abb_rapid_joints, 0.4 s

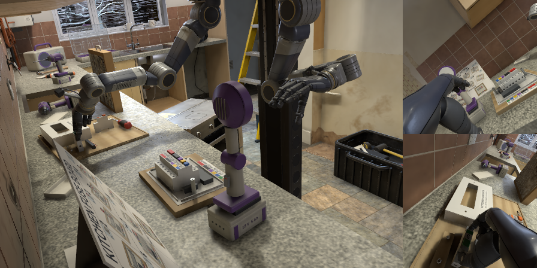R joints 19 49 -25 46 -22 -86 110, 629 -422 979, 30 -9 -95, -25 -97 1, 30, tips 15 15 125, 15 75 125, 6 44 74, -10 40 66, -21 39 60. L joints 78 -17 3 124 80 -99 -74, 317 309 1091, 62 -17 -77, -74 21 -64, 96, tips 15 12 123, 21 -106 124, 4 -106 125, -13 -107 122, -28 -104 102. Torso joints 729. Base. Camera 1080 796 1402, -62 -69 -37, -71 69 -10
T_ROB_R: MoveAbsJ [19.2,49.3,-24.9,46.2,-21.9,-85.9,109.8], vmax, fine, tool0;
T_ROB_R: g_MoveTo 29.6;
T_ROB_R: Set_thumb [14.6,15.0,124.5];
T_ROB_R: Set_index [14.8,75.3,125.4];
T_ROB_R: Set_middle [5.9,43.8,73.8];
T_ROB_R: Set_ring [-9.7,40.2,65.7];
T_ROB_R: Set_little [-21.3,38.8,59.6];
T_ROB_L: MoveAbsJ [77.5,-16.7,3.1,124.1,80.3,-99.1,-74.3], vmax, fine, tool0;
T_ROB_L: g_MoveTo 96.0;
T_ROB_L: Set_thumb [15.1,12.0,123.1];
T_ROB_L: Set_index [21.1,-105.7,124.2];
T_ROB_L: Set_middle [4.0,-106.2,125.3];
T_ROB_L: Set_ring [-12.5,-106.9,121.5];
T_ROB_L: Set_little [-28.1,-104.4,102.2];
Set_torso [728.9];
Set_base [0.0,0.0,0.0];

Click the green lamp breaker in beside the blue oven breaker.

T_ROB_R: g_MoveTo 10.1;
T_ROB_R: Set_thumb [16.4,41.1,118.6];
T_ROB_R: Set_index [17.9,50.2,118.7];
T_ROB_R: Set_middle [5.9,43.8,71.3];
T_ROB_R: Set_ring [-9.8,40.2,63.2];
T_ROB_R: Set_little [-20.8,39.3,57.1];
Set_base [0.0,0.1,0.0];
